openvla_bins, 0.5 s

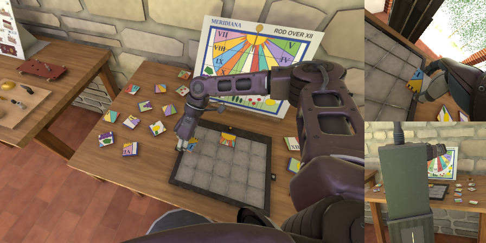R 20 71 585, 0 56 83, -51 71 -48, 52, tips 13 6 105, 20 71 105, 5 71 105, -8 35 48, -18 34 44. Base. Camera 1431, 0 -56 -83

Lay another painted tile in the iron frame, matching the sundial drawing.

147 127 144 128 108 99 118 128 128 128 128 128 128 128 128 128 128 128 128 128 128 128 128 128 128
